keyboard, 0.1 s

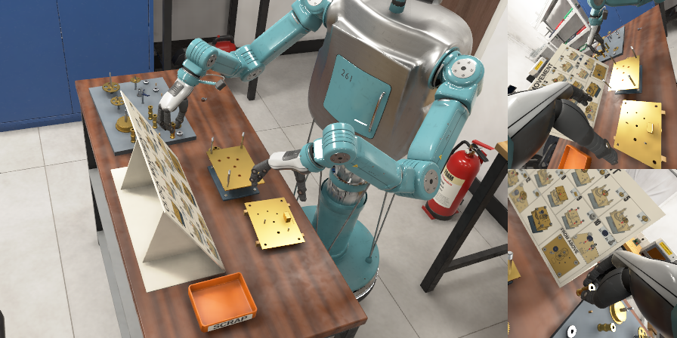R -116 946 1162, 0 100 0, -74 0 -68, 7, tips 16 34 124, 24 56 125, 7 56 125. L 167 860 865, 0 100 0, 92 0 -39, 96, tips 15 12 123, 21 -106 124, 4 -106 125. Base. Camera 1892, 8 68 73, 99 -12 0

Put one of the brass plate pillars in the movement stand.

R> d14 r7 s16 x7 thumb -1 0 -1
